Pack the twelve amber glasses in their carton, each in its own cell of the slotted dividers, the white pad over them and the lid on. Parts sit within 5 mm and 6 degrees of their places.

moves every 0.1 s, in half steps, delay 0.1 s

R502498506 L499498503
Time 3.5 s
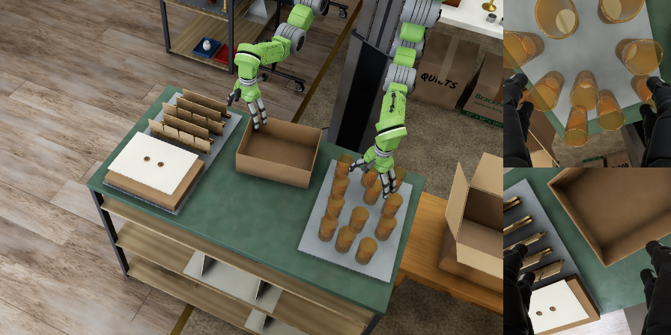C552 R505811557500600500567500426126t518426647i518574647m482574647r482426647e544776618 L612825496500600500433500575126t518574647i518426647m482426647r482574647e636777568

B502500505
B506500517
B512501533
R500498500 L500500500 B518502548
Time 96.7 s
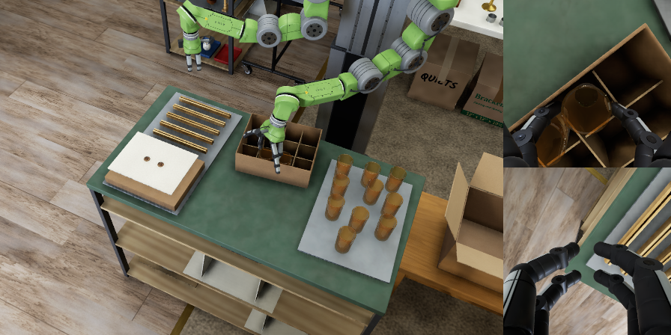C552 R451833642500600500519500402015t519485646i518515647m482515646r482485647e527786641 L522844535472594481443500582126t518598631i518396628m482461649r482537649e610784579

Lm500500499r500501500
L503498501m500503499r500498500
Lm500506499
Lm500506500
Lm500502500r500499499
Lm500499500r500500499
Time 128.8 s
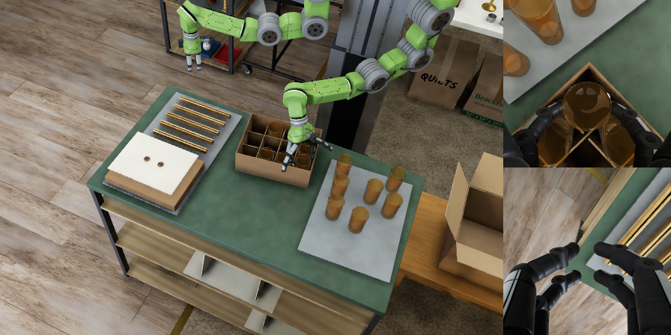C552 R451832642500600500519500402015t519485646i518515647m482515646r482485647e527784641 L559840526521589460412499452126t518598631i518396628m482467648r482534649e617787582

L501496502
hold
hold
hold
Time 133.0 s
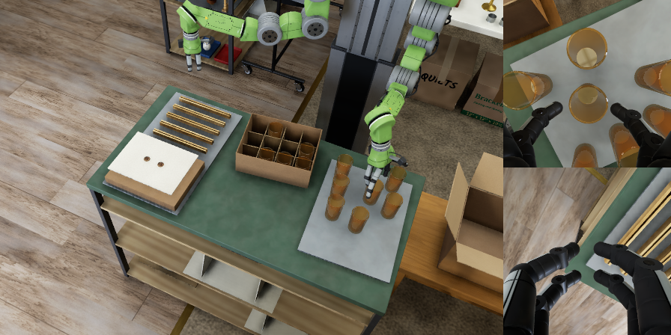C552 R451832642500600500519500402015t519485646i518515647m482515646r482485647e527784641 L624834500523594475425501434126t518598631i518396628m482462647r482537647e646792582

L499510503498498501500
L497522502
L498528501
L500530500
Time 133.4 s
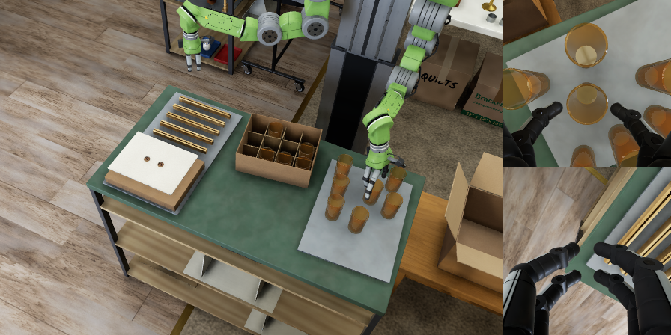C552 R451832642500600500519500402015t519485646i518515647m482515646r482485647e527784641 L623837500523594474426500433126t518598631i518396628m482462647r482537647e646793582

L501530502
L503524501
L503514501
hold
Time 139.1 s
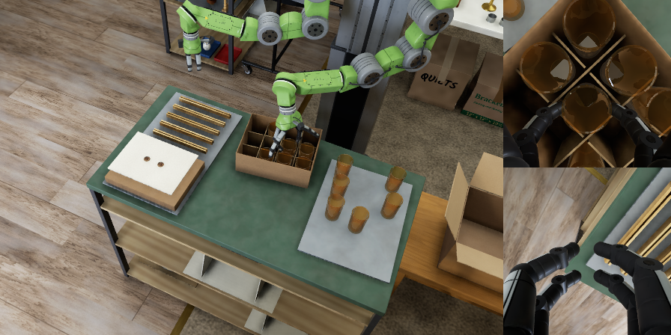C552 R451832642500600500519500402015t519485646i518515647m482515646r482485647e527783641 L548844546516594470412500452126t518598631i518396628m482466648r482533648e612785586

hold
Lm500491500r500509500
Lm500487500r500513500
Lm500483499r500517499
L503500501m500493499r500507499
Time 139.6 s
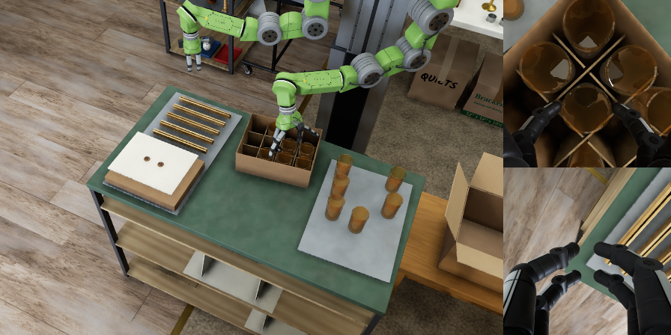C552 R451832642500600500519500402015t519485646i518515647m482515646r482485647e527783641 L548844546516594470412500452126t518598631i518396628m482456648r482544648e612785586

Lm500503499r500497499
Lm500508499r500493499
Lr500494499
hold
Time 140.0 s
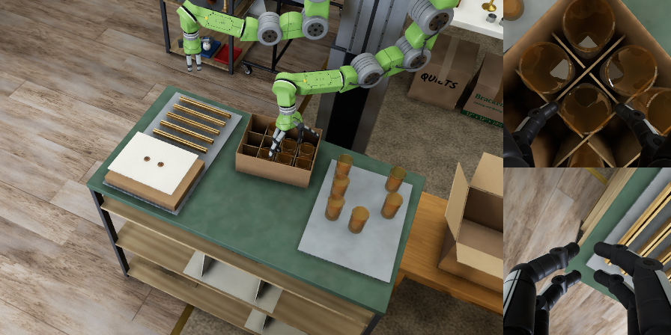C552 R451832642500600500519500402015t519485646i518515647m482515646r482485647e527783641 L548844546516594470412500452126t518598631i518396628m482459647r482541647e612785586

hold
Lm500501500r500499500
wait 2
L501476502
L506450501
L515432497
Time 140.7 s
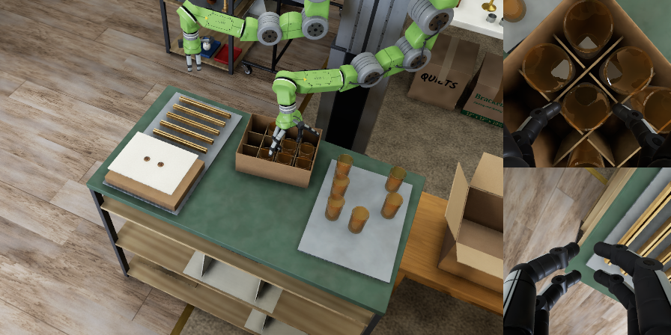C552 R451833642500600500519500402015t519485646i518515647m482515646r482485647e527783641 L548839546516594470412499452126t518598631i518396628m482460647r482540646e613783587

L532428490
L560444479502502499500
L590470469
L604486464
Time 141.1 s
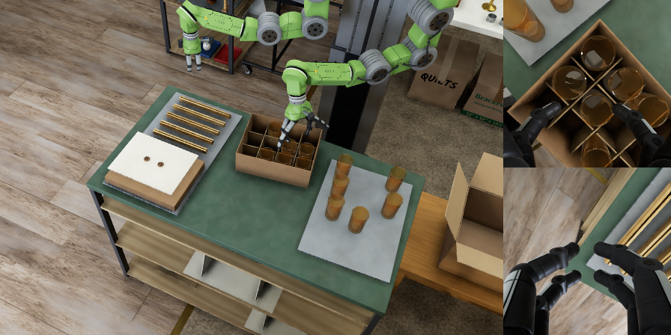C552 R451833642500600500519500402015t519485646i518515647m482515646r482485647e527783641 L560827541515594470412499453126t518598631i518396628m482460647r482540646e622781587

L605494463499500498500
L604506464499502498500
L601516464
L599524465501502497500
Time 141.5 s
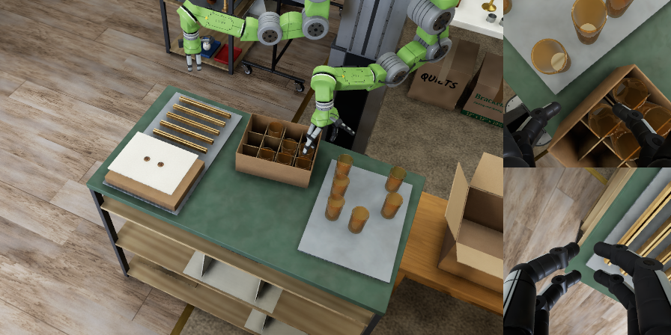C552 R451832642500600500519500402015t519485646i518515647m482515646r482485647e527783641 L582828533514594470411499454126t518598631i518396628m482460647r482540646e638786589

L596526467
L579524474
L557518481
Re500498500 L532508490499500498500e512516507
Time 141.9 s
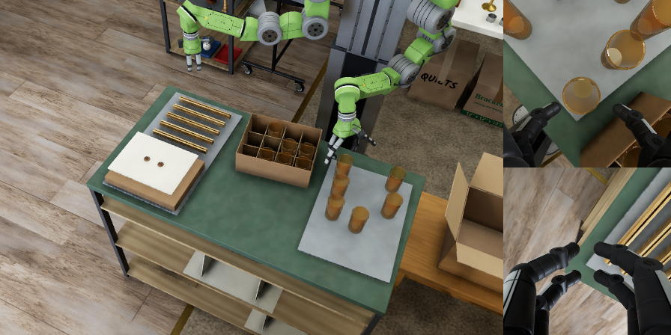C552 R451832642500600500519500402015t519485646i518515647m482515646r482485647e527783641 L598833528515594470411500455126t518598631i518396628m482460647r482540646e647790593

hold
L503500501
hold
hold
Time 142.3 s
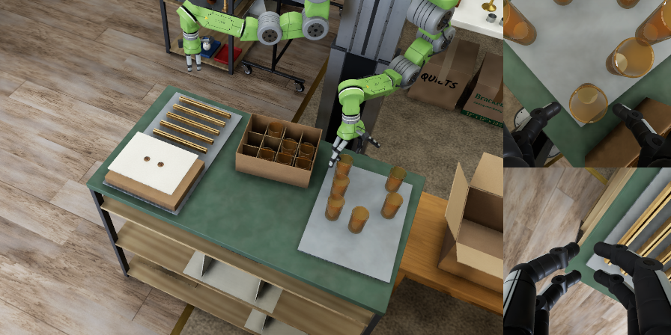C552 R451833642500600500519500402015t519485646i518515647m482515646r482485647e527783641 L600833527515594470411500455126t518598631i518396628m482460647r482540646e648792593

L499502503
L496506505
L497514502
L500520500
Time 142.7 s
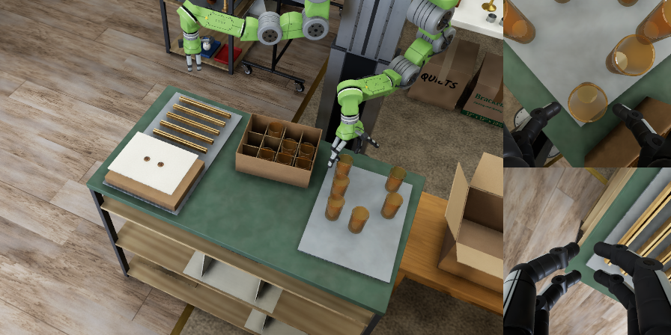C552 R451832642500600500519500402015t519485646i518515647m482515646r482485647e527783641 L599835527515594470411500455126t518598631i518396628m482460647r482540646e648792593

L503526501
L504530502
L503528501
L501524502498500501500
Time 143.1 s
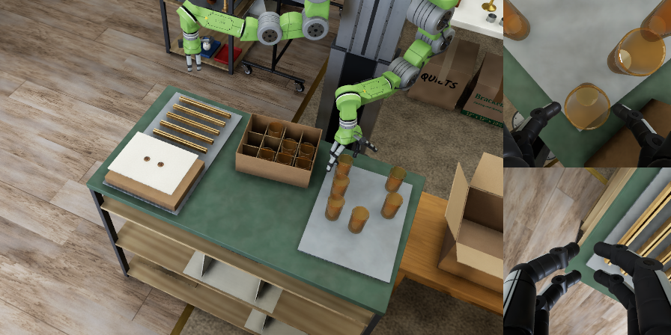C552 R451832642500600500519500402015t519485646i518515647m482515646r482485647e527783641 L599841527516594470411500455126t518598631i518396628m482460647r482540646e649794594

L501514502
hold
L503498501500500500500
hold
Lm500508500r500492500
Lm500515500r500486500
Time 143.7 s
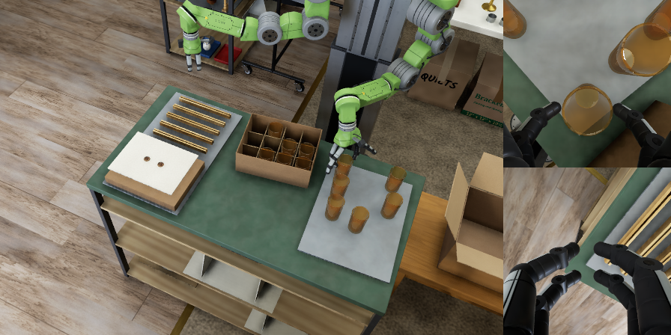C552 R451832642500600500519500402015t519485646i518515647m482515646r482485647e527783641 L599843527516594470411500455126t518598631i518396628m482462647r482538647e649795594

Lm500514500r500486500
Lm500514499r500486500
Lm500516498r500485499
hold
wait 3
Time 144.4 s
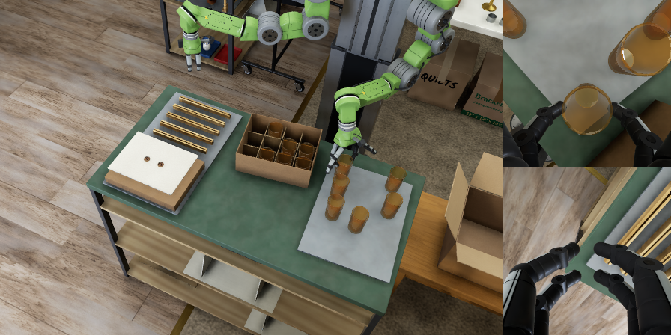C552 R451832642500600500519500402015t519485646i518515647m482515646r482485647e527783641 L599843527515594470411500455126t518598631i518396628m482467648r482534648e649795594

hold
L503484501
L503462501
L501434502
L501412502
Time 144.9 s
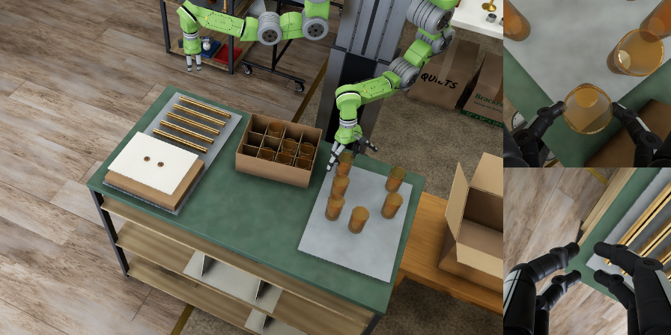C552 R451832642500600500519500402015t519485646i518515647m482515646r482485647e527783641 L599835527515594470411500455126t518598631i518396628m482467648r482535649e648792594

L498400504500498500500
L489400505
L463418513e463460481
L434442523e447470475
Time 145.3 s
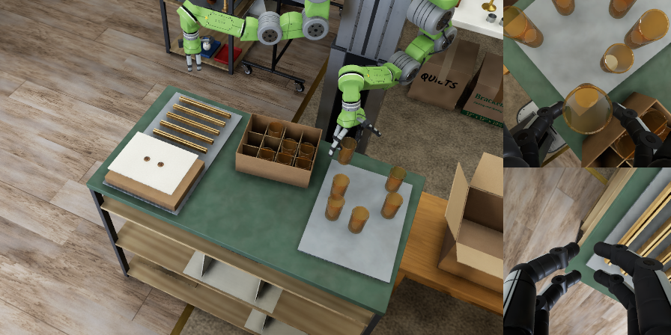C552 R451832642500600500519500402015t519485646i518515647m482515646r482485647e527783641 L595815529515594469411500454126t518598631i518396628m482467648r482535649e643784590

L415468531e439476478
Re500506500 L405488535500498500500e436476483
L404498536
L405500535
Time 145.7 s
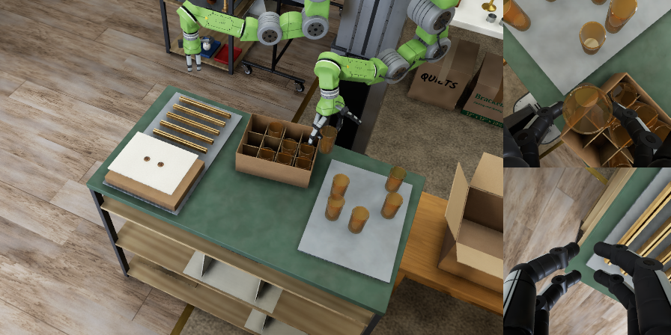C552 R451833642500600500520500402015t519485646i518515647m482515646r482485647e527783641 L574812536517594469412501453126t518598631i518396628m482467648r482535649e629778587

L406502536
Re498502501 L405504537502498503500e432466495
L405506535e427468496
L404510533e425474500
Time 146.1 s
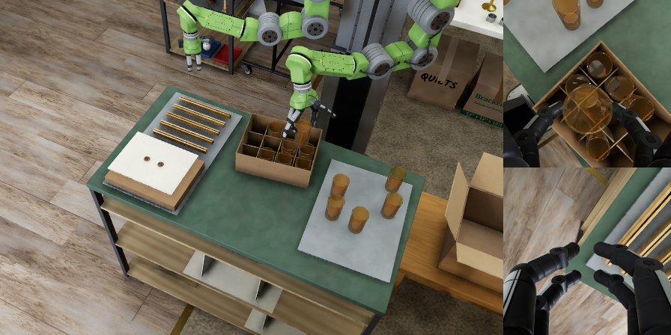C552 R451832642500600500519500402015t519485646i518515647m482515646r482485647e527784641 L555812542518594470412501452126t518598631i518396628m482467648r482535649e618773586

L409512532
L417508531
L437506525498500504500
L458504516
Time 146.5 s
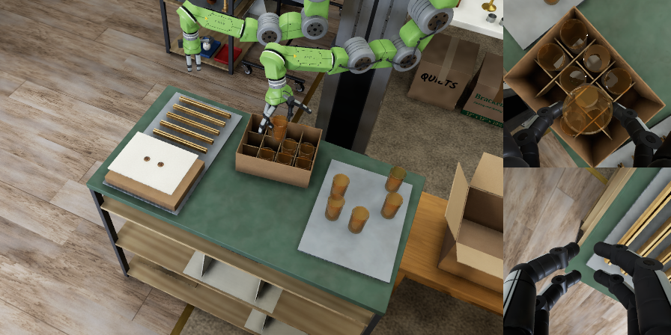C552 R451833642500600500519500402015t519485646i518515647m482515646r482485647e527784641 L534815550518594470412501452126t518598631i518396628m482467648r482535649e599766586

L480502509
hold
hold
hold
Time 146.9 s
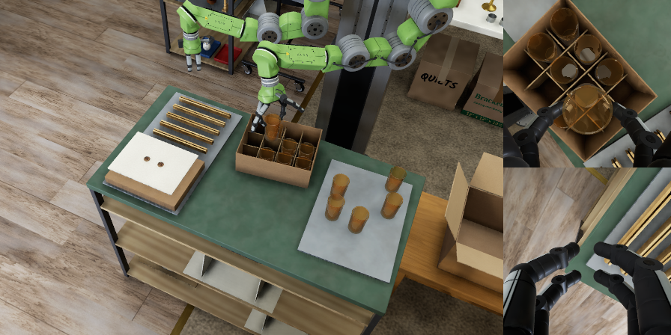C552 R451832642500600500519500402015t519485646i518515647m482515646r482485647e527784641 L532816551517594470412500452126t518598631i518396628m482467648r482535649e596766586

L503498501501500502500
hold
L503502501
L506512501
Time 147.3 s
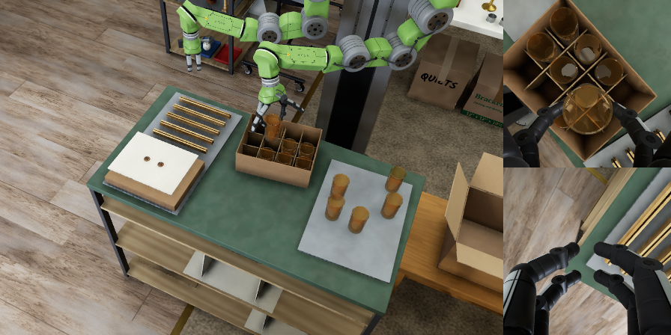C552 R451832642500600500519500402015t519485646i518515647m482515646r482485647e527784641 L531816551516594470412500452126t518598631i518396628m482467648r482535649e597766586

L506526501
L506538501
L503550501501500502500
L503560501
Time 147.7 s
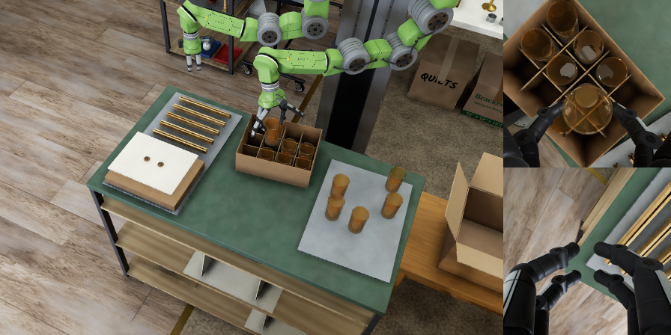C552 R451832642500600500519500402015t519485646i518515647m482515646r482485647e527784641 L532825551516594471412500452126t518598631i518396628m482467648r482535649e597770586

L504560502
L504556502
L504548502
L504536502
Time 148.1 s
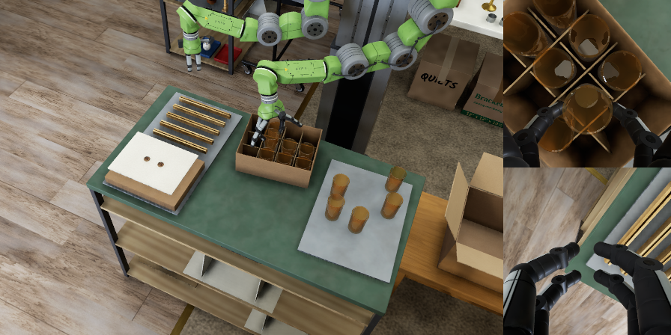C552 R451832642500600500519500402015t519485646i518515647m482515646r482485647e527784641 L532838551516594471412500452126t518598631i518396628m482467648r482535649e597775586

L504528502
L503520501
L503514501
L503510501
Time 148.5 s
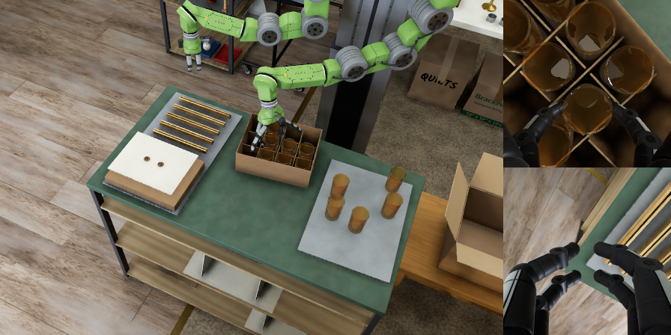C552 R451832642500600500519500402015t519485646i518515647m482515646r482485647e527784641 L532843551516594471412500452126t518598631i518396628m482467648r482535649e597777586

L504506502
hold
L503500501
hold
L503500501
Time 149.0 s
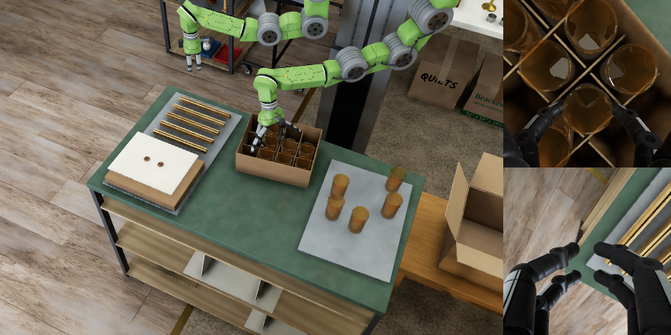C552 R451832642500600500519500402015t519485646i518515647m482515646r482485647e527784641 L532844551516594471412500452126t518598631i518396628m482467648r482535649e597778586

Lm500492500r500506500
Lm500487500r500509500
Lm500484499r500512500
Lm500493499r500505499
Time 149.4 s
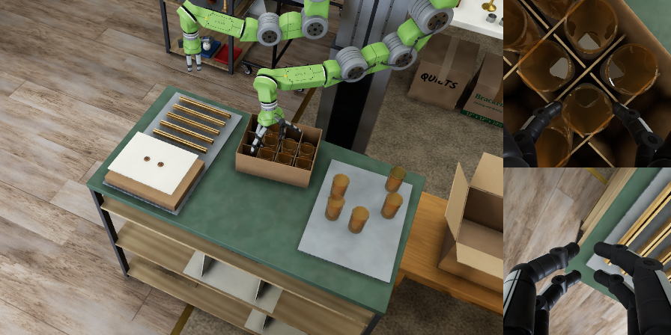C552 R451832642500600500519500402015t519485646i518515647m482515646r482485647e527784641 L532844551516594471412500452126t518598631i518396628m482457648r482542649e597778586

Lm500502499r500499499
Lm500506499r500496498
Lm500505499r500497499
Lr500498499
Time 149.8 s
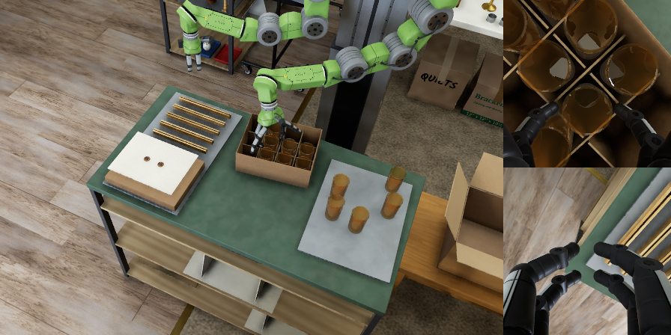C552 R451832642500600500519500402015t519485646i518515647m482515646r482485647e527784641 L532844551516594471412500452126t518598631i518396628m482460647r482539647e597778586

Lm500502500
Lm500501500
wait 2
L503476501
L504454499
L510436493500498500500
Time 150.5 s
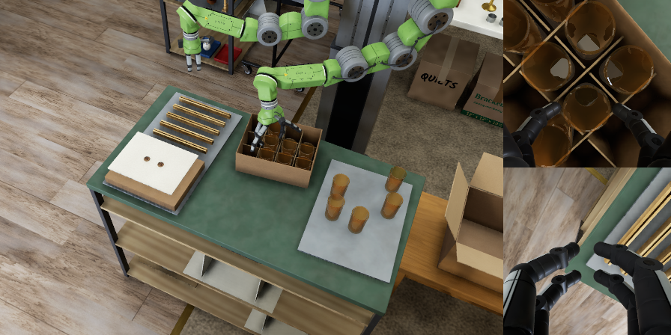C552 R451832642500600500519500402015t519485646i518515647m482515646r482485647e527784641 L532839550515594471412499452126t518598631i518396628m482460647r482539647e598776586

L521430481499494498500
L540446456499490498500
L558472432501486497500
L566486422502484499500
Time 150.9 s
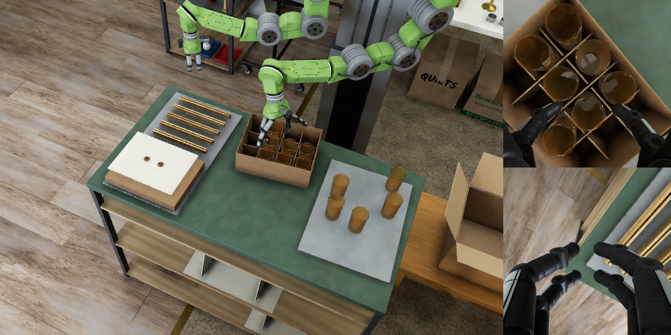C552 R451833642500600500519500402015t519485646i518515647m482515646r482485647e527784641 L538829544517594471415500447126t518598631i518396628m482460647r482539647e601774584

L567488421500482500500
L569492423499482498500
L566494422499484498500
L566498422499484498500
